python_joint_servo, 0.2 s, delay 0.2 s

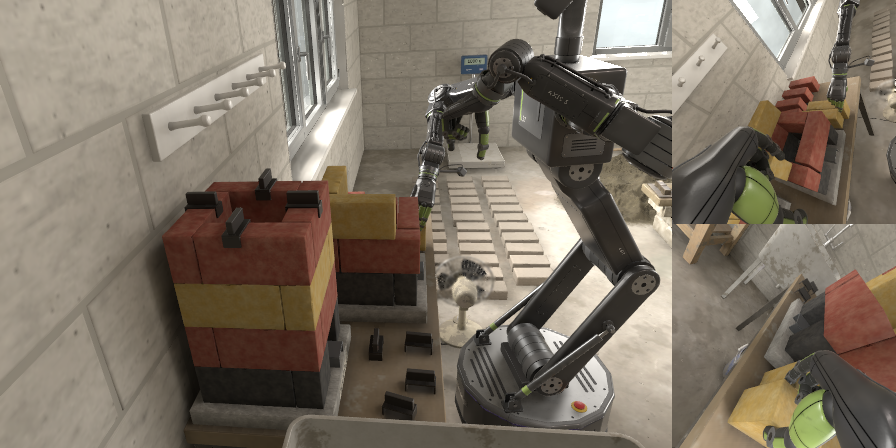R joints 63 50 -103 116 40 -31 4, 381 -97 89, 25 -4 -97, 21 98 2, 31, tips 15 15 124, 16 78 126, 6 44 71, -10 40 63, -21 39 57. L joints 101 84 -70 116 117 -81 -18, 362 301 460, 1 0 -100, -56 83 -1, 44, tips 15 -6 124, 15 -87 126, 6 -43 74, -10 -40 66, -21 -39 60. Torso joints 460. Base. Camera 658 1339 813, 0 -90 -44, -100 4 -7
right.servo_j([1.103, 0.876, -1.801, 2.023, 0.693, -0.534, 0.071])
right.gripper.move(0.031)
right.move_thumb(0.015, 0.015, 0.124)
right.move_index(0.016, 0.078, 0.126)
right.move_middle(0.006, 0.044, 0.071)
right.move_ring(-0.010, 0.040, 0.063)
right.move_little(-0.021, 0.039, 0.057)
left.servo_j([1.763, 1.458, -1.214, 2.020, 2.049, -1.421, -0.309])
left.gripper.move(0.044)
left.move_thumb(0.015, -0.006, 0.124)
left.move_index(0.015, -0.087, 0.126)
left.move_middle(0.006, -0.043, 0.074)
left.move_ring(-0.010, -0.040, 0.066)
left.move_little(-0.021, -0.039, 0.060)
torso.move(0.460)
base.move(0.000, 0.000, 0.000)

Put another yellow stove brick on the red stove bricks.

right.servo_j([1.176, 0.906, -1.865, 2.030, 0.795, -0.478, -0.044])
right.gripper.move(0.016)
right.move_thumb(0.017, 0.045, 0.117)
right.move_index(0.018, 0.048, 0.117)
right.move_middle(0.006, 0.044, 0.067)
right.move_ring(-0.009, 0.040, 0.059)
right.move_little(-0.021, 0.040, 0.053)
left.servo_j([1.764, 1.461, -1.213, 2.023, 2.050, -1.421, -0.308])
left.move_thumb(0.015, -0.006, 0.125)
left.move_index(0.016, -0.087, 0.126)
